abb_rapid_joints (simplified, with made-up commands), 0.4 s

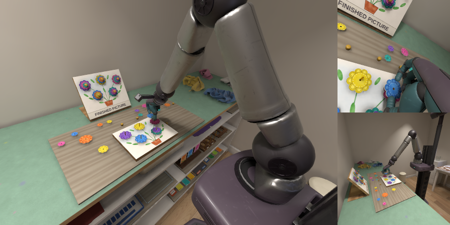R joints -29 39 -22 109 -36 -1 58, 572 84 82, 0 0 -100, 99 -11 0, 20, tips 17 22 107, 17 71 108, 6 43 68, -10 41 60, -21 41 54. Torso joints 743. Base. Camera -3 366 542, 69 -47 -56, -51 -86 9
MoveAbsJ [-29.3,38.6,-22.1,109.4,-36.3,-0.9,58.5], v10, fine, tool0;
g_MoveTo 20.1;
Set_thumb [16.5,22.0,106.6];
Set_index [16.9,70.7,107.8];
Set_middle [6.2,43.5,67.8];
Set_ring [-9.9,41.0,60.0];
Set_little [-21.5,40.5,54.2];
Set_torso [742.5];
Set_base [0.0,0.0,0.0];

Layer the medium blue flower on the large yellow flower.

MoveAbsJ [-36.3,41.7,-22.5,104.8,-33.0,2.9,60.2], v150, fine, tool0;
g_MoveTo 5.3;
Set_thumb [16.4,25.6,105.4];
Set_index [17.1,66.3,106.4];
Set_middle [6.2,43.5,67.7];
Set_ring [-10.0,41.2,60.3];
Set_little [-21.1,40.5,54.1];
Set_base [-0.1,-0.2,0.0];
